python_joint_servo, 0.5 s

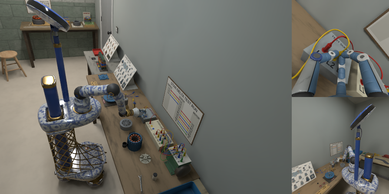R joints 48 59 22 120 -40 -57 66, 613 -136 89, 94 14 -31, 20 -96 19, 5, tips 0 -13 144, 8 7 143, -3 7 143. Torso joints 586. Base. Camera -66 -1369 1302, 38 71 -59, 91 -40 11
arm.servo_j([0.843, 1.028, 0.378, 2.094, -0.696, -1.001, 1.148])
arm.gripper.move(0.005)
arm.move_thumb(0.000, -0.013, 0.144)
arm.move_index(0.008, 0.007, 0.143)
arm.move_middle(-0.003, 0.007, 0.143)
torso.move(0.586)
base.move(0.000, 0.000, 0.000)

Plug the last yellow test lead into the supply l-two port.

arm.servo_j([0.763, 0.771, 0.444, 1.998, -0.677, -0.247, 1.345])
arm.gripper.move(0.027)
arm.move_thumb(0.000, -0.022, 0.147)
arm.move_index(0.019, 0.011, 0.147)
arm.move_middle(-0.017, 0.011, 0.147)
